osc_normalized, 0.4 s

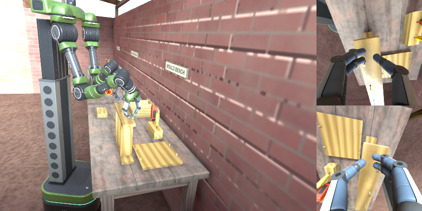R 548 -419 310, -2 0 -100, -80 -60 2, 16, tips 0 -17 146, 12 16 147, -12 16 147. L 417 -112 313, -1 1 -100, 99 12 -1, 17, tips 0 18 145, 12 -16 146, -12 -16 146. Base. Camera 720 -1508 745, -2 95 -31, 100 5 8

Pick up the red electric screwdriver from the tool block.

[-0.094, -0.039, 0.158, -0.012, -0.014, -0.056, 0.75, 0.000, 0.000, 0.000, 0.000, 0.000, 0.000, 0.000, 0.000, 0.000, 0.231, 0.104, 0.148, -0.012, -0.013, 0.041, -0.07, 0.000, 0.173, -0.004, 0.000, -0.171, 0.000, 0.000, -0.170, 0.000, 0.000, 0.000, 0.000]
